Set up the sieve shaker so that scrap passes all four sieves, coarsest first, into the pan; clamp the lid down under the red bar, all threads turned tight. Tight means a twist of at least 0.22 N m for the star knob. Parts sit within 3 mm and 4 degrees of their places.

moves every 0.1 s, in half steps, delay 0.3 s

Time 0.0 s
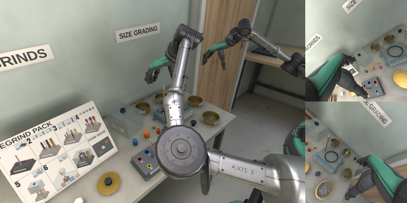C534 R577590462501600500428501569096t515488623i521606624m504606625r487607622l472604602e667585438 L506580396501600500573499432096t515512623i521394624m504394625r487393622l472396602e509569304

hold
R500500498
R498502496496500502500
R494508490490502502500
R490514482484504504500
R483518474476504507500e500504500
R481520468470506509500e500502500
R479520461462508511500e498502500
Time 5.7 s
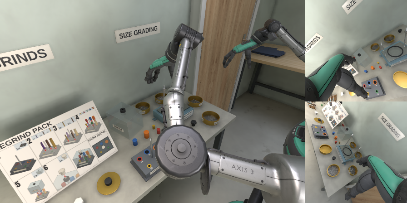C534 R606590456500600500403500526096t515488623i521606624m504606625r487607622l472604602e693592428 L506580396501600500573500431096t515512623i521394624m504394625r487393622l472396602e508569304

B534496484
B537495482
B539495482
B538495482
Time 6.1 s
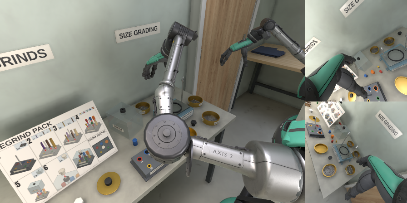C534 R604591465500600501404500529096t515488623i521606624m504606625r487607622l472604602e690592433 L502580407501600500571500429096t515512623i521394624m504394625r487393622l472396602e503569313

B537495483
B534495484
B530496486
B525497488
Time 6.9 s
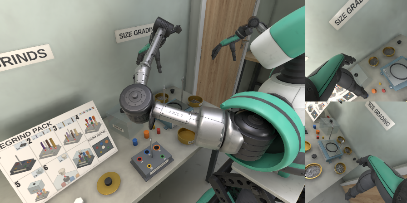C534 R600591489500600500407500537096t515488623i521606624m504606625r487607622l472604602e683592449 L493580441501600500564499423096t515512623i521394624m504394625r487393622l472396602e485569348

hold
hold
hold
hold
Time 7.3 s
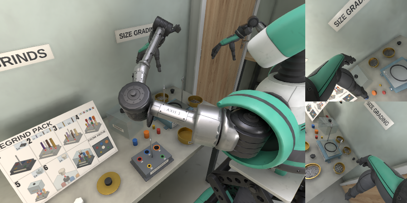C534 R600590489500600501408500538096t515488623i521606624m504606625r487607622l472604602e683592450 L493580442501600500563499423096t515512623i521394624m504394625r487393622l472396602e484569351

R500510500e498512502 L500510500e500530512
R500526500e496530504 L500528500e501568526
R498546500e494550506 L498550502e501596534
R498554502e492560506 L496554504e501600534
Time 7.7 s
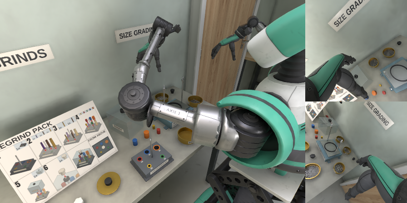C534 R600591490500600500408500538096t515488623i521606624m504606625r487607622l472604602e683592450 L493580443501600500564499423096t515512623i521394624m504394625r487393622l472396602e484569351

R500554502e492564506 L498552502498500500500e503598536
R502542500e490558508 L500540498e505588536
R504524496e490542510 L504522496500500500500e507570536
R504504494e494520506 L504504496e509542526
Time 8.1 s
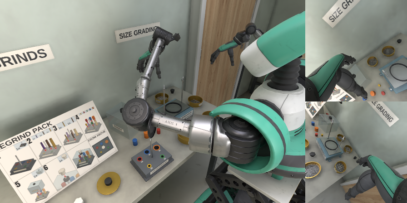C534 R600601490500600500408500538096t515488623i521606624m504606625r487607622l472604602e682601451 L493590443501600500563499423096t515512623i521394624m504394625r487393622l472396602e484586356

R502496496 L504496496e506516514
hold
hold
hold
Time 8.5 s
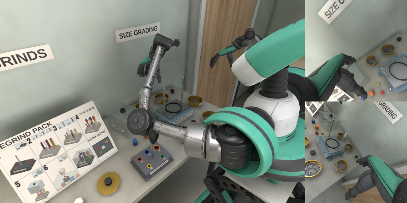C534 R600605489500600500407500538096t515488623i521606624m504606625r487607622l472604602e680611453 L493594443501600500564499423096t515512623i521394624m504394625r487393622l472396602e485601363

hold
Rr500497501
Ri501500500m501500500r500476499l501488505
Ri502500500m502500500r501442481l505457504
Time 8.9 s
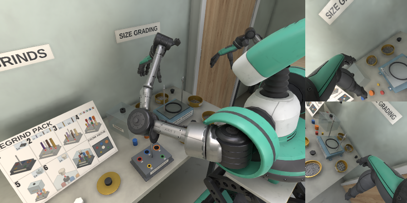C534 R600605489500600501407500538096t515488623i521606624m504606625r487607622l472604602e680610453 L493594442501600500564499423096t515512623i521394624m504394625r487393622l472396602e486601364

Rr502439455l507437481
Ri502500500r503460449l506449455
Rl502477457
Rr501499487l500497475
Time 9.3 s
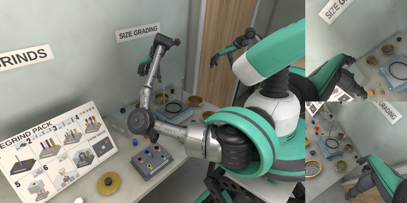C534 R600605489500600500407500538096t515488623i522605624m505606625r487564614l475577609e680610453 L493594442501600500564499423096t515512623i521394624m504394625r487393622l472396602e486601364

Rl500500494
Rr500501496l501500496
hold
Rr500500498l501500498
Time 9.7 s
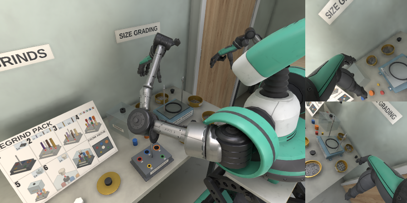C534 R600605489500600500407500538096t515488623i524605624m506606625r490540570l478539563e680610453 L493594442501600500564499423096t515512623i521394624m504394625r487393622l472396602e486601364

Rr500500499l500500499
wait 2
R481514478500494498500t500504501i500493501m500496500 L476500481e483492468
R459528455500488496500t500509501i500488501m500490500 L451500461e468484437
R440540435500484492500t500511501i500486501m500488500 L429498442e460472407
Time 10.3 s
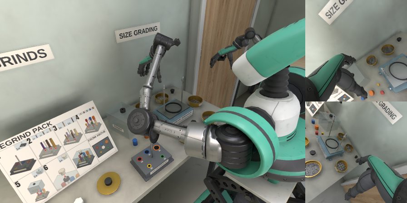C534 R600605489500600500407500538096t515488623i524605624m506606625r490540566l479539559e680610453 L493594442501600500564499423096t515512623i521394624m504394625r487393622l472396602e486601364

R430544426500482492500t500513500i500488500m500488500 L420500432e464476401
R428548424500480492500t500512500i500489500m500488500 L416500430e474490409
R428550424500478492500t500513500i500489500m500488500 L422500438
R428550426500478492500t500514500i500489500m500488500 L437498452
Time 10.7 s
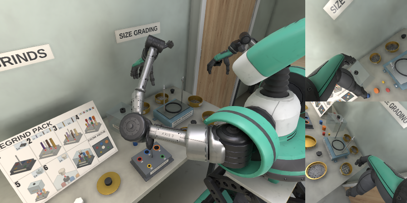C534 R592611480504600501405504530081t515498624i524592626m506596625r490540566l479539559e679610453 L483594434501600500564499423096t515512623i521394624m504394625r487393622l472396602e480598353

R428552424500478492500t500513500i500488500m501488500 L453500463
R428550422500480492500t500511500i500488500m501488500 L473500479
R428548422500480494500t500509500i500494500m500488500
R428548422500480494500t500508500i500495500m500495500
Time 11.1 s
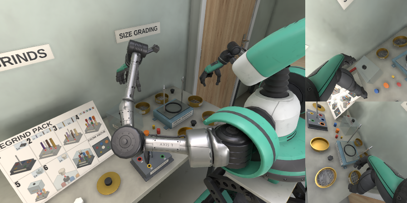C534 R577622464510599502402510515051t515513624i524578626m506581625r490540566l479539559e669614459 L468594422501600500563499423096t515512623i521394624m504394625r487393622l472396602e477597337

R430550424498480492500t500502500m500495500
R428550424500478492500t500503500m500498500
R428550424500478492500t500503499i500497499m500496499
R428550422500480492500t500501500i500499500m500499500
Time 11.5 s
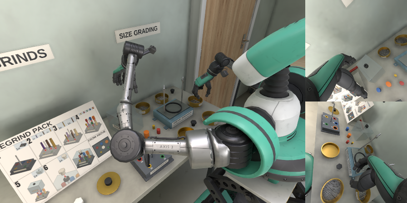C534 R562632448516599503401516501030t515524624i524569626m506570625r490540566l479539559e651622463 L466594420501600500564499423096t515512623i521394624m504394625r487393622l472396602e476597334

R430550422500480494500t500501500
R430550424500478494500i500501500
R430548426498478492500
R434550430498480492500
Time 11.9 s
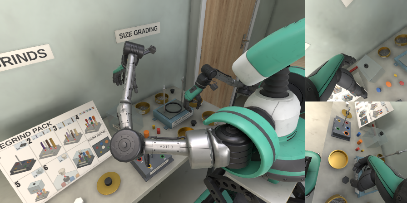C534 R547643432522597506404523486025t515526624i524567625m506567625r490540566l479539559e632628462 L466594420501600499564499423096t515512623i521394624m504394625r487393622l472396602e476597334

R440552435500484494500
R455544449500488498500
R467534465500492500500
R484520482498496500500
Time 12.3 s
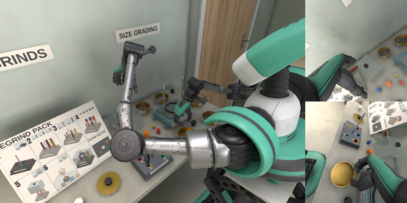C534 R534653417527596509409528471026t515526624i524567625m506567625r490540566l479539559e614632456 L466594420501600499564499423096t515512623i521394624m504394625r487393622l472396602e476597334

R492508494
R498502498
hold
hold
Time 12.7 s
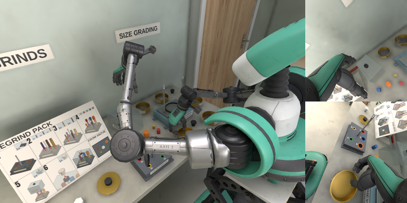C534 R528660411528595510411530467026t515526624i524567625m506567625r490540566l479539559e606633451 L466594420501600500564499423096t515512623i521394624m504394625r487393622l472396602e476597334

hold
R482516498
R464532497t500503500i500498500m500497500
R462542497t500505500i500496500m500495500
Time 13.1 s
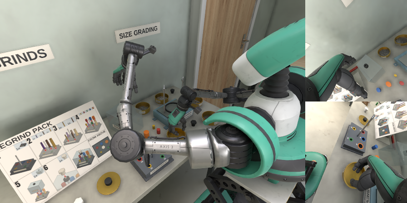C534 R527660411528596510410529467026t515526624i524567625m506567625r490540566l479539559e606634451 L466594420501600500564499423096t515512623i521394624m504394625r487393622l472396602e476597334

R472542497i500496500m500495500
R486544498t500504500i500496500m500495500
R494538500t500504500i500496500m500495500
R500524500t500504500i500496500m500495500
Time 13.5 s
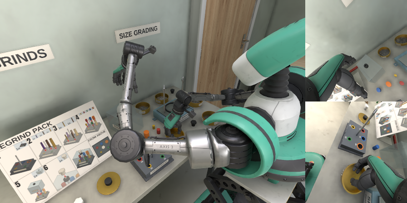C534 R521666410528595510411530467019t515530624i524565625m506564625r490540566l479539559e603634448 L466594420501600499564499423096t515512623i521394624m504394625r487393622l472396602e476597334

Rt500504500i500495500m500495500
Rt500504500i500495500m500495500
Rt499504500i500496500m500496500
Rt499504500i500496500m500497500
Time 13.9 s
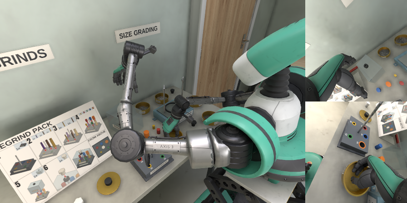C534 R520672410527596510410529467009t515534624i524560625m506556625r490540566l479539559e603637447 L466594420501600500564499423096t515512623i521394624m504394625r487393622l472396602e476597334

Rt500504500i500496500m500498500
Rt500505500i500496500
Rt500503499i499500500m500498499
R500500500t500505498i499499499m500497498r500500499
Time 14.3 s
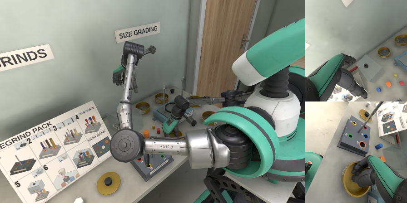C534 R520673410527596510410529467000t515539624i524554625m506551625r490540566l479539559e603637447 L466594420501600500564499423096t515512623i521394624m504394625r487393622l472396602e476597334

Rt500500499i500503500m500501499
R500498500t500491500i501510500m500510500r499500500
R500496500t500486501i501513501m500516501r500500501
R500492500t500486501i501514501m500516501
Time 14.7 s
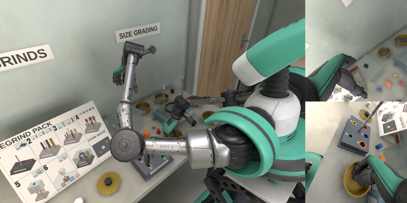C534 R520673410528596510410529467000t515541624i523552625m507551625r490540566l479539559e603637447 L466594420501600500564499423096t515512623i521394624m504394625r487393622l472396602e476597334

R500474500t500492500i500512500m500513500
R498454500i500509500m499508500
R490444502500510500500i500501500m500502500
R482448506500520500500m500498500
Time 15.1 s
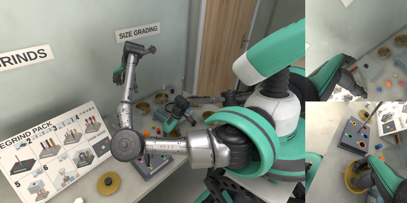C534 R520672410527596510410529467022t515528625i524565625m507566625r490540566l479539559e603636447 L466594420501600500564499423096t515512623i521394624m504394625r487393622l472396602e476597334

R470460511500530500500i500497500
R462472513500536500500
R460488513500538498500i500499500m500499500
R462498513500538500500
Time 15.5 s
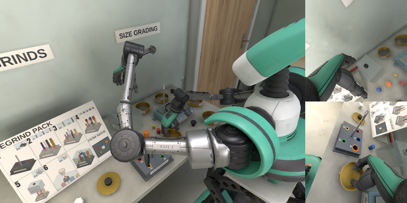C534 R518661411528596507408529475027t515527624i524569625m506569625r490540566l479539559e600633447 L466594420501600500564499423096t515512623i521394624m504394625r487393622l472396602e476597334

R468504509500532500500
R478506507500524500500
R488506504502514500500
hold
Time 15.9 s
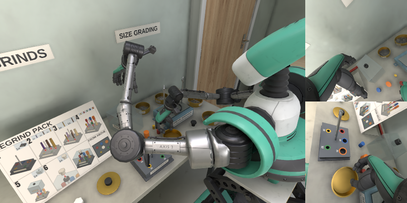C534 R510659414530596499404530500026t515526624i524567625m506568625r490540566l479539559e594631445 L466594420501600499564499423096t515512623i521394624m504394625r487393622l472396602e476597334

hold
R500500500
hold
hold
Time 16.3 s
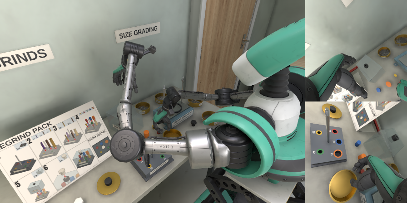C534 R507660414530595498405530509026t515526624i524567625m506568625r490540566l479539559e592630443 L466594420501600500564499423096t515512623i521394624m504394625r487393622l472396602e476597334

hold
hold
hold
R502498500
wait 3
R490520492t500504500i500495500m500496500
R484540488
R486550490t500504500i500495500m500496500
R494544496t500504500i500495500m500496500
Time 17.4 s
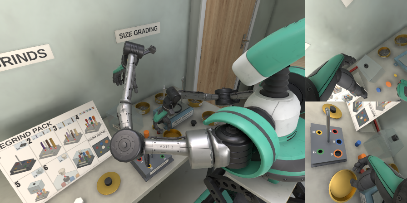C534 R507660414529596498405530509026t515527624i524567625m506568625r490540566l479539559e592630443 L466594420501600500564499423096t515512623i521394624m504394625r487393622l472396602e476597334

R498528498t500504500i500495500m500496500
Rt500504500i500495500m500496500
Rt500504500i500495500m500496500
Rt500504500i500495500m500496500
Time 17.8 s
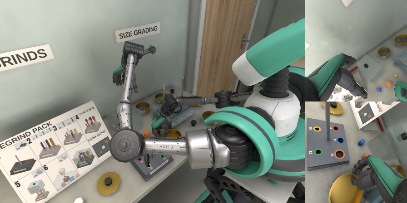C534 R505670413530595498405530509015t515532624i524561625m506562625r490540566l479539559e591633440 L466594420501600500564499423096t515512623i521394624m504394625r487393622l472396602e476597334

Rt500504500i500494500m500495500
Rt500504500i500495500m500495500
Rt500504500i499499499m500495500
Rt499500500i499499499m500497500
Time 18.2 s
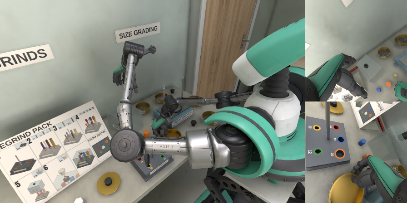C534 R505670413530595498405530509005t515536624i524555626m506557625r490540566l479539559e592634440 L466594420501600500564499423096t515512623i521394624m504394625r487393622l472396602e476597334

R502496500t500507497i499495498m500498498r500500499
R502480500t501513495i498492498m499496497r500500497l501501498
R500460500
R500444500r500500497l501501497
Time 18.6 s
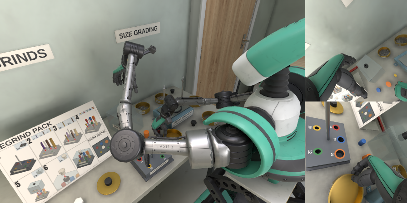C534 R505670413530596498405530509001t515537625i524553625m506554626r490540566l479539559e592634440 L466594420501600500564499423096t515512623i521394624m504394625r487393622l472396602e476597334

R500440500t502513495r500500497
R500446500t502514495m500495498l500500498
R500460498t503516494i498493497r500500497l500500498
R500478500t503518493i498492496m500494497r500500497l500500498
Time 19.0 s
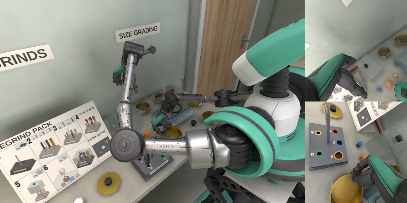C534 R505662413529596498405529509000t514538624i523551626m506554625r490540563l479540557e590631441 L466594420501600500564499423096t515512623i521394624m504394625r487393622l472396602e476597334

R502490500l500501498
R502498500r500501497l500501498
Ri498492497l500501498
hold
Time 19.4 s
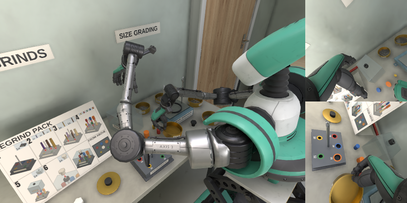C534 R505655413529596498405529509000t515538624i523551625m506554625r491540560l479540554e588628441 L466594420501600500564499423096t515512623i521394624m504394625r487393622l472396602e476597334

Rt503517494r499501499l500501498
R500510500
R500528500
R500544500r500501499
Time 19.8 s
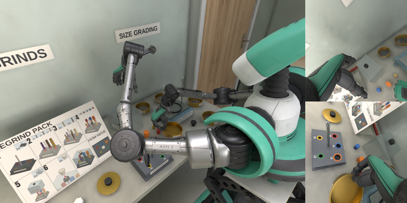C534 R505655413529596498405529509000t515539624i523551625m506554625r491541557l479541552e589628441 L466594420501600500564499423096t515512623i521394624m504394625r487393622l472396602e476597334

R500546500
R500540500
R500530500
R502524500e506504502
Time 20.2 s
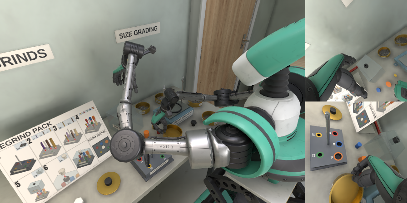C534 R505662413529596498405530509000t515539624i523551625m506554625r490542556l478542551e590630441 L466594420501600500564499423096t515512623i521394624m504394625r487393622l472396602e476597334

R502522500
R500516500
hold
R500500498
